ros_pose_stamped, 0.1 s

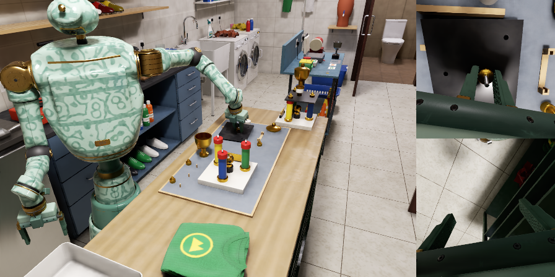R 374 -235 806, 0 0 -100, 0 100 0, 110. L 24 660 903, -18 23 -96, 81 58 -2, 25. Base. Camera 1295 78 1581, -84 27 -46, 32 95 -3
right_pose: {position: {x: 0.3738, y: -0.2346, z: 0.8063}, orientation: {x: 0.000, y: -1.000, z: 0.000, w: 0.000}}
right_gripper: {position: 0.1100}
left_pose: {position: {x: 0.0245, y: 0.6599, z: 0.9026}, orientation: {x: -0.452, y: -0.879, z: -0.061, w: 0.136}}
left_gripper: {position: 0.0250}
base: {forward: 0.0000, left: 0.0000, turn_left: 0.000}

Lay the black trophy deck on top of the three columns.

right_pose: {position: {x: 0.3740, y: -0.2347, z: 0.8062}, orientation: {x: 0.000, y: -1.000, z: 0.000, w: 0.000}}
left_pose: {position: {x: 0.0245, y: 0.6600, z: 0.9081}, orientation: {x: -0.452, y: -0.879, z: -0.061, w: 0.136}}
left_gripper: {position: 0.0120}
